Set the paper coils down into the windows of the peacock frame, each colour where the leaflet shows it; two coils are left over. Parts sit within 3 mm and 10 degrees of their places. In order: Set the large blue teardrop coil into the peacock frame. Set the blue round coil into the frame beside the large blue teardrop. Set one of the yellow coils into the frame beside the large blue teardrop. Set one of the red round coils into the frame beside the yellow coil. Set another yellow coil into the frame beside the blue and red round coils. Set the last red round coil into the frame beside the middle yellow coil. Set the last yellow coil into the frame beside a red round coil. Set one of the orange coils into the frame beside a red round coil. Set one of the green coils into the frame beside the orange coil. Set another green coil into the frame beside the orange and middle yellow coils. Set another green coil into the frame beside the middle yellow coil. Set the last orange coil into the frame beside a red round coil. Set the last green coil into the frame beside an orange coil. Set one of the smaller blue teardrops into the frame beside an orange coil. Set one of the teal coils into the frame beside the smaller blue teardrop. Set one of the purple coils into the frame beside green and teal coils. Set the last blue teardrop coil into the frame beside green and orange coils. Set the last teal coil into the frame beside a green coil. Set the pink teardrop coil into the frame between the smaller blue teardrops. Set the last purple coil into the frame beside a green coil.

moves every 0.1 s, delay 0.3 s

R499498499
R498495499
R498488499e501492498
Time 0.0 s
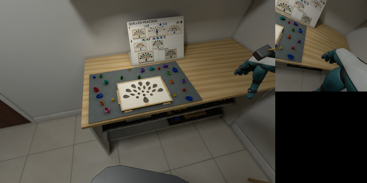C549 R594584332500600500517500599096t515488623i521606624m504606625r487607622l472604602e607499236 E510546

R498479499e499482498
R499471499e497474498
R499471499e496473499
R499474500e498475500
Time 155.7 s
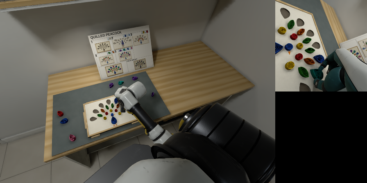C552 R480667359509598515413500549012t515528624i515565625m506544569r490541561l478540555e540633276 E460552

Rt500496500i500504500
hold
hold
Ri500503500
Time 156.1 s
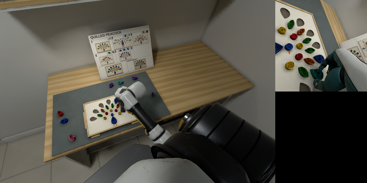C552 R480667359509598515413500549014t515526624i516566625m506544569r490541561l478540555e540633276 E460552

R499499499t501498500
R499493499i500503501
R499487500500499500500
R495482507500498501500m500500501r500500501l500500501
R489483515498497501500t500501500m500500503r500500502l500500502
R480487531496496502500m500500502
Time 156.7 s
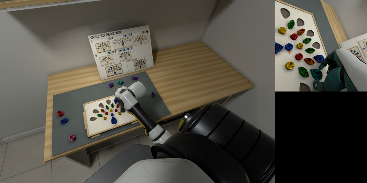C552 R480666358509598515413500549019t515523624i516570625m506544569r490541561l478540555e540632276 E460552

R471491544494494503500m500500502r500500502l500500502
R466494554494493503500m500500502r500500502
R464496556493492503500r500500502l501500502
R467499552494492503500m500500502r500500502
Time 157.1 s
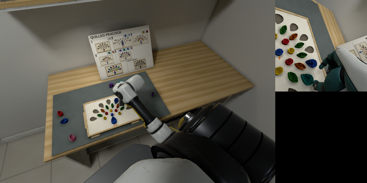C552 R474660367506599512411500545019t515523624i516571626m506544571r490541563l478540557e534630291 E460552

R472502545495493503500m500500502
R480508531497496502500
R487513519499498501500
R493512508500499501500
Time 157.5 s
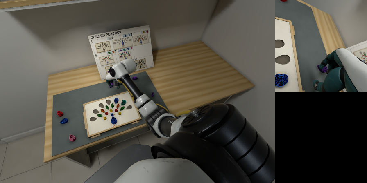C552 R461660387502600503406501535019t515523624i516571626m506544573r490541565l479540559e518618311 E460552

R498506502
hold
hold
hold
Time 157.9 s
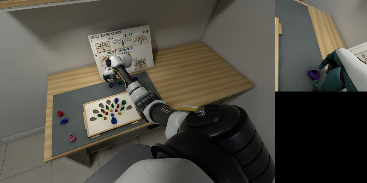C552 R457665394500600500405500532019t515523624i516571626m506544574r490541566l479540559e513612317 E460552

hold
hold
hold
R500497498
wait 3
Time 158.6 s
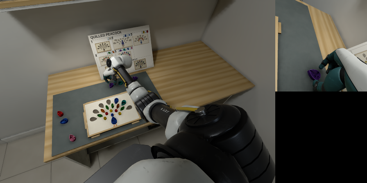C552 R457665395500600500405500532019t515523624i516571626m506544574r490541566l479540559e513612316 E460552

R500499499t499498500i499502499
R499500498500501500500
R499504498t500498500
R500508498
R500508499
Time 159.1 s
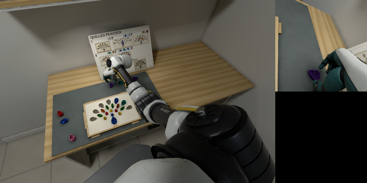C552 R457665395500600500405500532020t515522624i515572625m506544574r490541566l479540559e513612316 E460552

R500504499
hold
hold
R500498499
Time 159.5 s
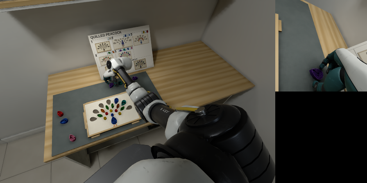C552 R457668394500600500406500533022t515521624i515573625m506544574r490541566l479540559e512612316 E460552

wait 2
Rt500505500i500497500
hold
Rt500505500i500497500
Rt500504500i500496500
Rt500504500
